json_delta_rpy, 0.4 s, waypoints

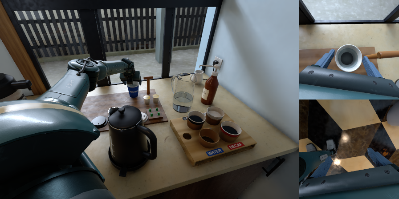R 91 -360 488, 0 -1 -100, 2 -100 1, 110. L 582 684 967, 44 38 -82, 66 -75 1, 87. Base. Head 44 37. Camera 92 61 1421, 58 56 -60, 69 -72 0

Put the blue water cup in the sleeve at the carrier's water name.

{"right": {"position": {"x": -0.2, "y": 0.2, "z": -0.2}}, "left": {"position": {"x": -0.1, "y": 0.3, "z": -3.9}, "rotation": {"roll": 0.1, "pitch": 0.0, "yaw": 0.0}, "grip": 0.73}, "base": {"forward": 0.0, "left": -0.2, "turn_left": 0.0}}
